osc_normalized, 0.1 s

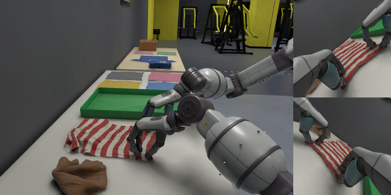R 728 -94 24, 23 7 -97, 93 27 24, 13, tips 22 43 153, 30 76 155, 6 76 155. L 753 106 25, 23 -9 -97, -91 33 -25, 14, tips 21 -42 153, 30 -76 155, 6 -76 155. Base. Camera 701 849 465, 6 -95 -32, -100 -7 2

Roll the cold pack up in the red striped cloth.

[-0.021, -0.005, -0.002, 0.000, 0.000, 0.000, 0.71, 0.000, -0.007, -0.001, 0.000, 0.000, 0.000, 0.000, 0.000, 0.000, -0.032, -0.006, -0.006, 0.000, 0.000, 0.000, 0.67, 0.000, 0.008, 0.000, 0.000, 0.000, 0.000, 0.000, 0.000, 0.000, 0.000, 0.000, 0.000]
